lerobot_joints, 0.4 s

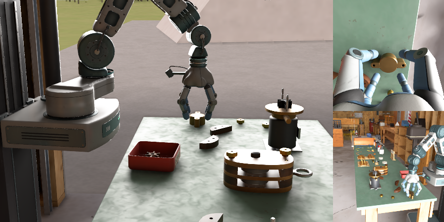R joints -80 58 21 120 0 40 -27, 401 287 41, 0 0 -100, 66 75 0, 80, tips 0 -49 158, 50 0 158, 0 49 157, -49 0 158. Torso joints 575. Base. Camera 549 -1211 449, -16 95 -26, 99 17 0
{"j1.pos": -80.0, "j2.pos": 58.4, "j3.pos": 20.5, "j4.pos": 119.9, "j5.pos": 0.2, "j6.pos": 39.6, "j7.pos": -27.4, "grip.pos": 50, "thumb_x.pos": 0.0, "thumb_y.pos": -49.3, "thumb_z.pos": 157.6, "index_x.pos": 49.7, "index_y.pos": 0.0, "index_z.pos": 157.8, "middle_x.pos": 0.0, "middle_y.pos": 49.3, "middle_z.pos": 157.5, "ring_x.pos": -48.9, "ring_y.pos": 0.0, "ring_z.pos": 157.9, "t1.pos": 575.5, "forward.pos": 0.0, "left.pos": 0.0, "turn_left.pos": 0.0}

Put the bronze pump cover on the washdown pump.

{"j1.pos": -81.8, "j2.pos": 60.7, "j3.pos": 23.6, "j4.pos": 119.2, "j5.pos": 0.2, "j6.pos": 37.1, "j7.pos": -27.9, "grip.pos": 50, "thumb_x.pos": 0.0, "thumb_y.pos": -49.1, "thumb_z.pos": 157.6, "index_x.pos": 49.8, "index_y.pos": 0.0, "index_z.pos": 157.8, "middle_x.pos": 0.0, "middle_y.pos": 49.4, "middle_z.pos": 157.4, "ring_x.pos": -48.5, "ring_y.pos": 0.0, "ring_z.pos": 157.7, "t1.pos": 574.6, "forward.pos": 0.1, "left.pos": 0.0, "turn_left.pos": 0.0}
